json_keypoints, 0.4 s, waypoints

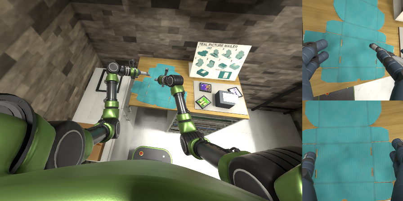R 653 -27 150, 57 -9 -82, -9 -100 4, 126, tips 0 -75 146, 12 74 147, -12 74 147. L 645 145 205, 49 -38 -78, -13 -92 37, 85, tips 0 52 145, 12 -50 147, -12 -50 147. Base. Camera 97 9 884, 45 6 -89, 13 -99 0
{"right": {"points": [584.6, -16.3, 248.1, 659.4, 45.8, 146.7, 646.4, -99.5, 153.2], "thumb": [0.0, -74.9, 145.6], "index": [11.5, 73.6, 146.7], "middle": [-11.5, 73.6, 146.7]}, "left": {"points": [585.7, 191.1, 298.9, 637.8, 97.0, 224.3, 651.6, 193.2, 185.8], "thumb": [0.0, 51.7, 145.5], "index": [11.5, -50.1, 146.7], "middle": [-11.5, -50.1, 146.7]}, "base": [0.0, 0.0, 0.000]}

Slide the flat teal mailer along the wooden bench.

{"right": {"points": [585.2, -16.2, 167.4, 660.0, 46.0, 66.1, 647.0, -99.4, 72.5]}, "left": {"points": [588.1, 192.0, 227.7, 640.2, 96.9, 154.3, 654.7, 193.1, 114.9], "thumb": [0.0, 52.0, 145.2], "index": [11.5, -50.2, 146.8], "middle": [-11.5, -50.2, 146.8]}, "base": [-0.1, 0.2, 0.000]}
